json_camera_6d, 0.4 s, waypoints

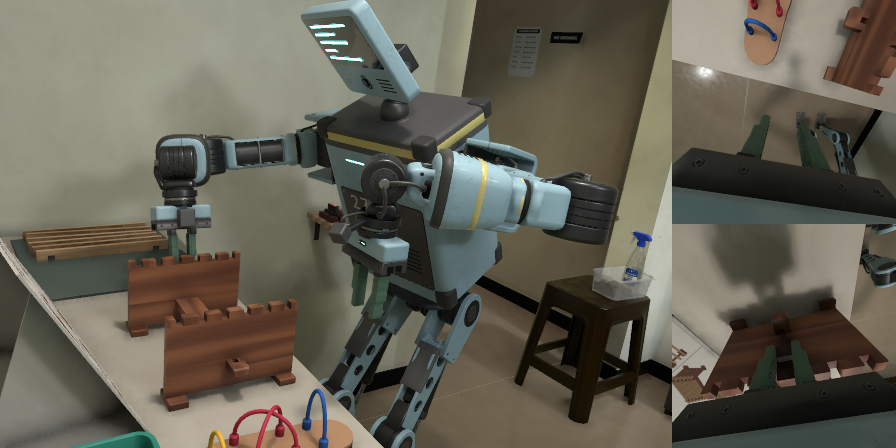R -312 83 1155, 4 100 3, 85 -5 53, 21. L 50 129 910, -11 96 27, -53 -29 80, 39. Base. Camera 546, 10 -96 -27
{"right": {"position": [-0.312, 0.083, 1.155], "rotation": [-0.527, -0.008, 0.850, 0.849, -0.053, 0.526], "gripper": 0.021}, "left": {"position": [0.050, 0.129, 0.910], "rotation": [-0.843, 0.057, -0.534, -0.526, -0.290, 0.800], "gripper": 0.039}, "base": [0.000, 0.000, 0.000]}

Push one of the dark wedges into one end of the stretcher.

{"right": {"position": [-0.313, 0.093, 1.158], "rotation": [-0.535, -0.007, 0.845, 0.844, -0.055, 0.534], "gripper": 0.000}, "left": {"position": [0.049, 0.129, 0.911], "rotation": [-0.845, 0.051, -0.532, -0.521, -0.295, 0.801], "gripper": 0.039}, "base": [0.000, 0.000, 0.000]}
